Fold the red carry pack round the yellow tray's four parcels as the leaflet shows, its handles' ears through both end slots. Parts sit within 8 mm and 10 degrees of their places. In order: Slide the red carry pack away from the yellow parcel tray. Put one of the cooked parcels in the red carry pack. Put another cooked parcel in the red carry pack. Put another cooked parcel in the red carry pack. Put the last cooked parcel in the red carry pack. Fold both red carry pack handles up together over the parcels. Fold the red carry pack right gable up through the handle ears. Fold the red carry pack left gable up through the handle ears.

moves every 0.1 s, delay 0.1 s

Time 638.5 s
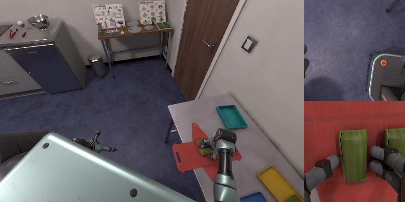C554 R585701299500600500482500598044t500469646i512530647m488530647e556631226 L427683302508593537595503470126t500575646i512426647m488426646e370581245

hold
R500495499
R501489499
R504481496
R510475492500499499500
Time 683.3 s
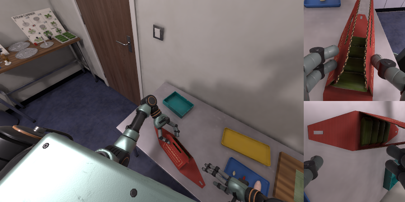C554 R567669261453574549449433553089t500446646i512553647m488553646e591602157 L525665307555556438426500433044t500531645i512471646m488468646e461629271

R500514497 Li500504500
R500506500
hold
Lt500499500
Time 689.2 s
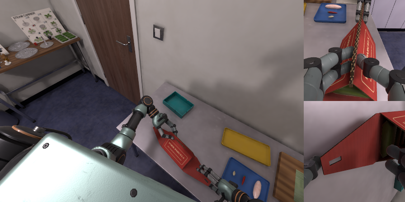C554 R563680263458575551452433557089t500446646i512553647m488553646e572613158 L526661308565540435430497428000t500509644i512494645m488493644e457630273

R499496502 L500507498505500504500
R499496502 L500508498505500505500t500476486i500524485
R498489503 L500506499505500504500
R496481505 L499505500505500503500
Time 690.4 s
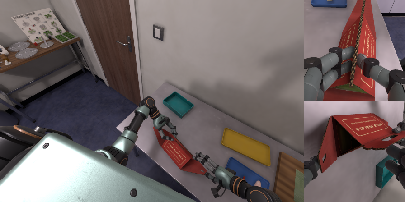C554 R555662274455571555455429554090t500445646i512553647m488553646e566619164 L526667308560554441431499428000t500509644i512495644m488493645e459630270

R488496512505500504500
R490497510504500503500
R493498507503500502500
R496499504
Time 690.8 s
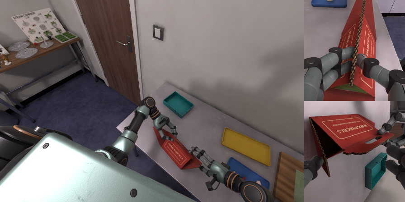C554 R550660280451564559459423549089t500446645i512553647m488553646e558623168 L526667308560554441431499428000t500509644i512495644m488493645e459630270

R498500501501500501500
hold
hold
Li500524484
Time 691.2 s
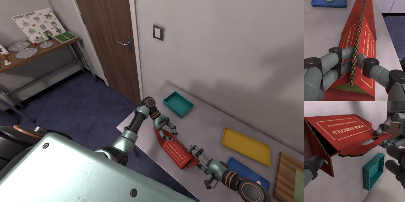C554 R549660281450562560460422548089t500446645i512553647m488553646e557623169 L526667308560554441431499428000t500509644i512495644m488493645e459630270

R499499500
R496500502501500501500
R493500504503500502500
R493501505503500502500
R493501505503501502500
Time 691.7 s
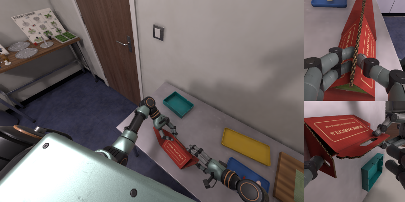C554 R548660282449561561461420546089t500446645i512553647m488553646e554624170 L526667308560554441431499428000t500509644i512495644m488493645e459630270

R495500505t500499500
R496500503501500501500
R496500503
R496499503
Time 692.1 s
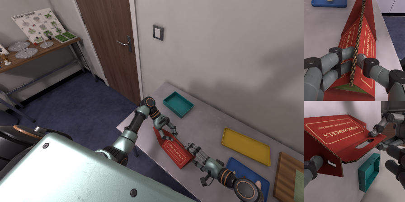C554 R546660284448558563463418544090t500446645i512553647m488553646e551624172 L527667308560554441431499428000t500509644i512495644m488493645e459630270

R497498503
R497499502
R497499501t500501500
R497499501
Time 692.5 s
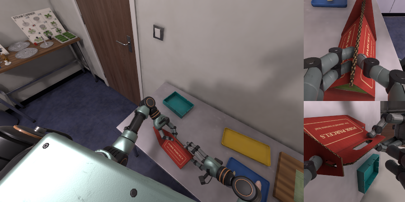C554 R545660285448558563463418544091t500445645i512553647m488553646e548625174 L526667308560554441431499428000t500509644i512495644m488493645e459630270

R498499501
Rt500502500
Rt500503500
hold
Rt500504500 L499499499t500476487i500525484
Rt500504501
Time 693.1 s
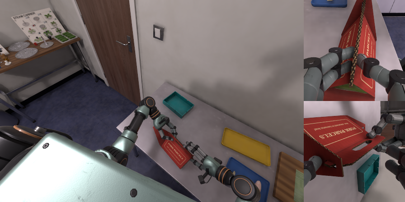C554 R545660286448558563463418545091t500444645i512553647m488553646e547625174 L526667308560554441431499428000t500509644i512495644m488493645e459630270

hold
L500499499
Rt500503501i500498500m500497500 Lt500479489i500522486m500513494
R501498498t500501500i500490500m500489500 Lt500491496i500510495m500506498
R502496495499501501500i500489500m500487500 Lt500501500i500499500m500499500
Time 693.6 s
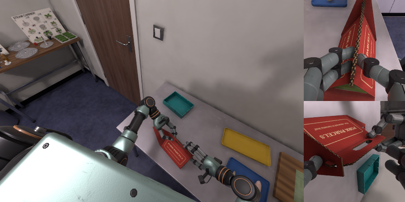C554 R545660286448558563463418545090t500445646i512552647m488552646e547625174 L526667308560554441431498428000t500509644i512495644m488493645e459630270

R505492492497504504500i500488500m500488500 Lt500502500i500498500m500498500
R507488490494507507500i500488500m500488500 Lt500503500i500497500m500497500
R507486490491511510500i500488500m500488500 L499497500t500503500i500497500m500496500
R506485491488514513500i500488500m500488500 L497494502t500511500i500488501m500488500
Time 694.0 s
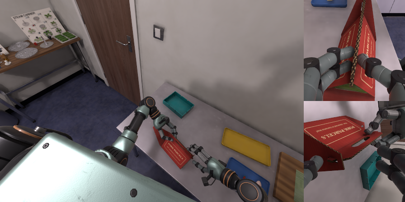C554 R547657283449558563473419552074t500446645i512538647m488537646e553624170 L526666308560554441431498428004t500512645i512492644m488490645e459630270

R504487493486516516500t500506500i500498500m500499500 L493488506501501499500t500519501i500479502m500480501
R502491496486516516500t500519499i500492498m500493498 L490483510503501498500t500525501i500472502m500474501
R499497499486516516500t500509500i500495500m500496500 L489484514508503496500t500528500i500470501m500471501
R498501501486516516500t500513500 L488488516514506493500t500525500i500472501m500473501
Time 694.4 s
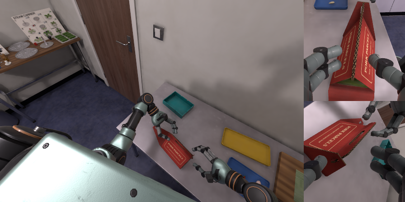C554 R549652280450560563504429571056t500456645i512529646m488529646e559621166 L523661312561555442430502429045t500533646i512470646m488470647e457630272

R497502502486517516500t500512501 L487492518519509490500i500481500m500482500
R497503502486516515500t500512500 L487496518521511489500
R497503502485516515500t500504499i500497499m500497499 L487499518523512488500
R498503502485516515500t500514496i500488497m500488497 L488501518523512489500
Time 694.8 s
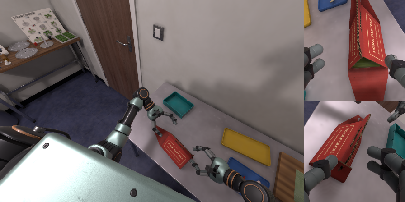C554 R548654281451562562537450578040t500469646i512526647m488526646e556623168 L518659320561561450423531444088t500553646i512448647m488448647e453630275

R498503501486517516500t500502500i500499500m500499500 L487504518524513490500
R497503501486517516500t500511498i500494499m500494499 L487506519524513491500
R497503501486516515500t500498502i500507502m500507502 L487509518524513491500
R498502502487515514500i500505501m500505501 L487512518524514492500
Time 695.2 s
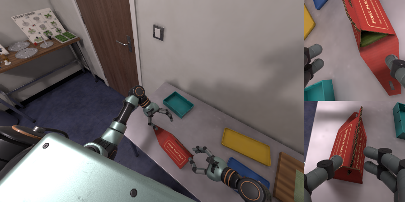C554 R547655282452563561565479573027t500476644i512520646m488520645e552624171 L513661328563567461422557475089t500553646i512447647m488448647e448629277

R499502501490512511500 L487514518524514493500
R499501501493508508500 L488515518523514494500
R499501500496504504500 L490518514520512496500
L492520511516509497500
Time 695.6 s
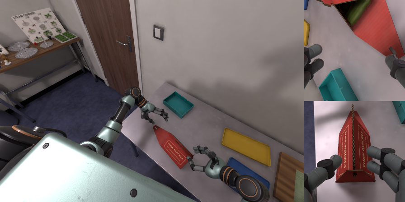C554 R547656283452564559577499564034t500474646i512525647m488525646e550625173 L508668336563573472427568512089t500553646i512447647m488448647e443629279

L494518507510506498500
L497513502505503499500
L500507500
hold
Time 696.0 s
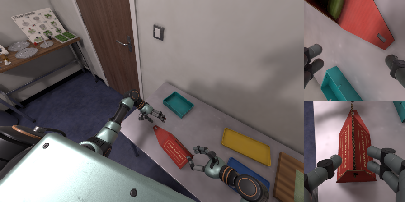C554 R547657283452565559577500563035t500473646i512525647m488525646e549625174 L506675339563574476431567526089t500553646i512447647m488448647e442629279

hold
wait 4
L501499499
hold
hold
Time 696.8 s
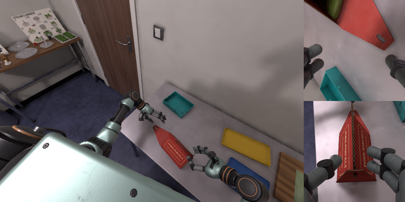C554 R547657283452565559577499564035t500473646i512525647m488525646e549625174 L507675339563574476430567526089t500553646i512447647m488448647e442629279

hold
R496503503499500501500t500505500i500495500m500495500
R493508507498500503500
R490511511498501503500t500505500i500495500
R488513512498501503500t500504499i500497499
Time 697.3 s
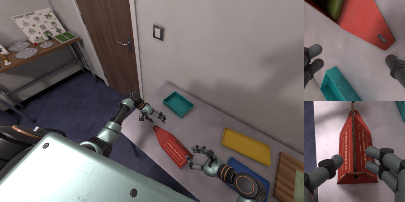C554 R545658285451565558577502564029t500477646i512523647m488523646e546626177 L507675339563574476430567526089t500553646i512447647m488448647e442629279

R490510510t500510497i500492498m500493498
R494506505t500501500i500499500m500499500
Rt500498501
Ri500503501
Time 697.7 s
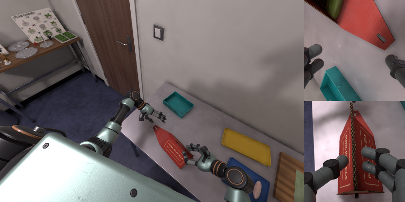C554 R542663289449564557578505563016t500484644i512517646m488518645e539628182 L507675339563574476430567526089t500553646i512447647m488448647e442629278

R500499499
Rt500505500i500495500m500496500
Rt500505500i500495500
Rt500505500i500495500
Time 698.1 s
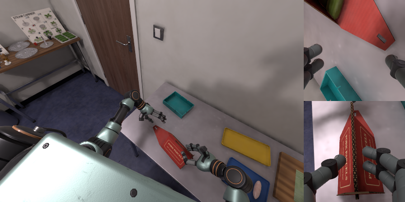C554 R541663289449564557578505563022t500480646i512519647m488519646e538628183 L507675339563574476430567526089t500553646i512447647m488448647e442629279

Rt500505500i500495500m500496500
Rt500505500i500495500m500496500
Rt500505500i500495500m500496500
Rt500505500i500495500m500496500
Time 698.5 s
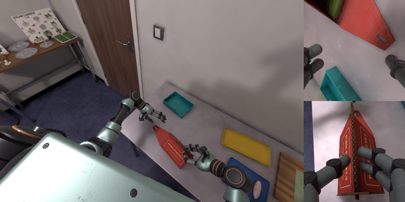C554 R541663289449564557578505563009t500487646i512512647m488514646e538628183 L507675339563574476430567526089t500553646i512447647m488448647e442629279

Rt500505500i500495500m500496500
Rt500505500i500495500m500496500
Rt500500499i500500499m500496501
Rt500506497i500494497m500496498
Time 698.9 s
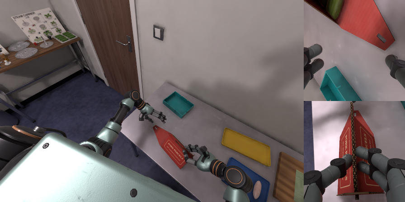C554 R541663289449564557578505563001t500491646i512509648m488510647e538628183 L507675339563574476430567526089t500553646i512447647m488448647e442629279

Rt500518490i500485493m500488494
Rt500528483i500478489m500480489
Rt500530481i500476487m500478488
R500498499501500501500t500528481 L500500499
R500496499502500502500 L500502499
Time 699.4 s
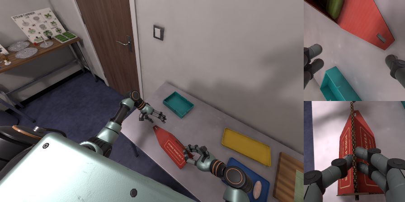C554 R541663289449564557578505563000t500493645i512508646m488509646e538628183 L507675339563574476430567526089t500553646i512447647m488448647e442629278

R501493499503500503500 L500503499
R501490499505500503500t500527482 L500503500
R500489498505500504500 L499504500
R500490498505500504500 L499504499
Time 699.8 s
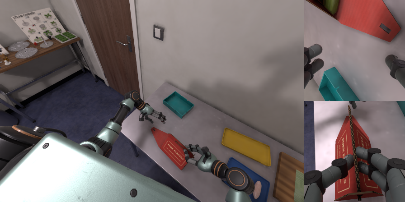C554 R541661289447560560577505563000t500494644i512508646m488509646e541627181 L507677339563574476430567526089t500553646i512447647m488448647e442629279

R500492499 L499504499
R500495500502500501500 L500504499
L500502500
R500499499
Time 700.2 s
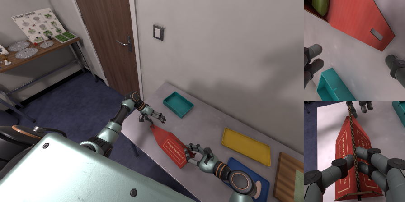C554 R541658289445555563577505563000t500494644i512508647m488509646e544627179 L506679339563574476430567526089t500553646i512447647m488448647e442629279

hold
hold
hold
L495501488500497500500
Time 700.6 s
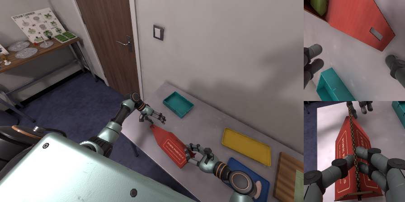C554 R541658289445555563577505563000t500494644i512508647m488509646e544627178 L506679340563574476430567526089t500553646i512447647m488448647e443629279

L491501477500494500500
L497500477
R499499498 L505498484500498500500
R500502499499500499500 L508497492
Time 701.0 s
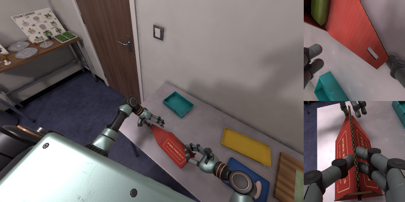C554 R542658289445555563577505563000t500494644i512508647m488509646e544627178 L505680333564575480429567522089t500553646i512447647m488448647e439631271

R501506500497500498500 L505497496
R500507501497500498500 L503497497
R499508500497500497500 L502496496
R499507498497500497500 L503489494
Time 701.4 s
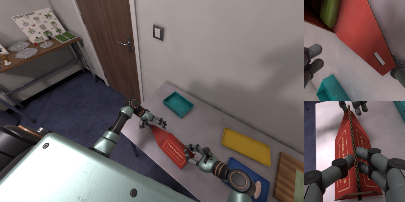C554 R541660289446558561577505563000t500494644i512508646m488509646e542627180 L507679331564575480429567522089t500554646i512447647m488448647e440631268

R499505498497500498500 L504481493t500501500
R500503499498500499500 L506476492
R500502499499500499500 L507476492
L509476490500500499500
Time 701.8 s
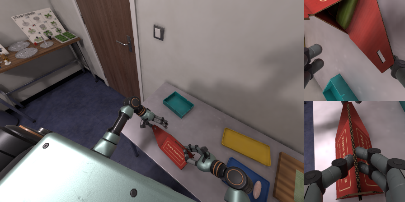C554 R541663289448562559577505563000t500494644i512507646m488509646e540628182 L509673329564575480429567522090t500555646i512447647m488448647e441632267

Rt500526484m500478488 L511477488499500498500t500499499
L512481485498500496500
L514485483498501494500
L514490482498501493500
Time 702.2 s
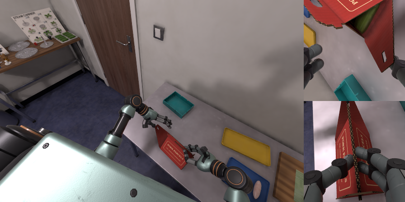C554 R541663289449563558577505563000t500494644i512507646m488509646e539628182 L513663324566572480431569521090t500554645i512447647m488448647e444633263

L513493483498500493500
L511495485498500494500
L509497488498500495500t500500501
L506499492499500496500
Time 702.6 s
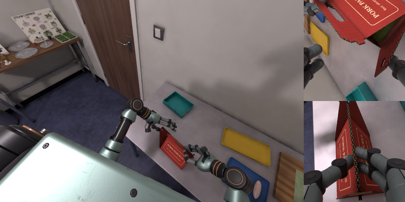C554 R541663289449563558577505563000t500493645i512507646m488509646e539628183 L519660317572565477438576519090t500554645i512447647m488448647e447633258

L503500495
hold
L501500499t500499500
hold
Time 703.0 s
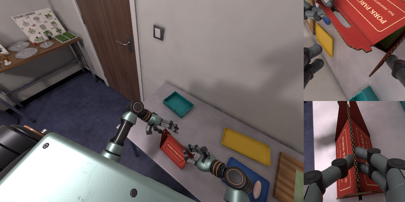C554 R541663289449563558577505563000t500493645i512507646m488509646e539628183 L521660315574563477440578519090t500555646i512447647m488448647e447633255

hold
L502500497499498498500
L503500494499497496500
L504501493499498496500
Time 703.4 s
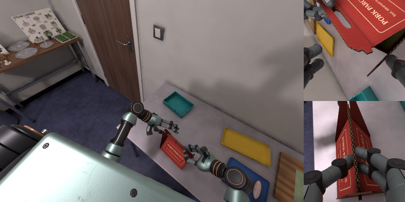C554 R541663289449563558577505563000t500493645i512507646m488509646e539628182 L521660314576561478441579517089t500554646i512447647m488448647e447633255

L505501493499499497500
L505501494499500498500
L504500495
L503499496
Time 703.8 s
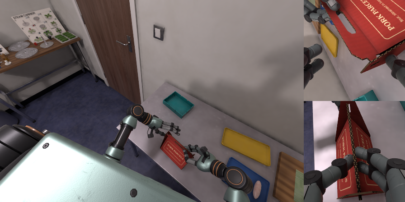C554 R541663289449563558577505563000t500493645i512507646m488509646e539628183 L523660312579558478444582516089t500554646i512447647m488448647e448633252

L503499496
L503499496
Rm500477487 L503499497
L502499497
